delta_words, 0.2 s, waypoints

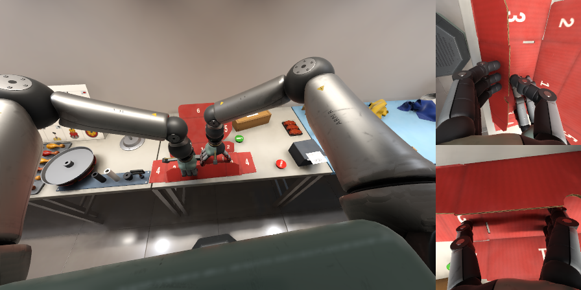R -13 645 409, -1 100 1, -100 0 -10, 126, tips 0 -76 145, 23 74 147, 0 74 147, -23 74 146. L -125 601 349, -2 97 26, -5 -26 97, 14, tips 0 12 140, 23 -23 146, 0 -20 145, -23 -19 145. Base. Head -9 52. Camera 663, 0 79 62, 100 0 0

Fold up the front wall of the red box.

R right 1 down 9 near 3 ccw 1 close 8t500508503i500498501m500497502r500497502 L down 1 away 3 tipaway 0 open 9t500507503i500500500m500499501r500499501 B500500500 E501500
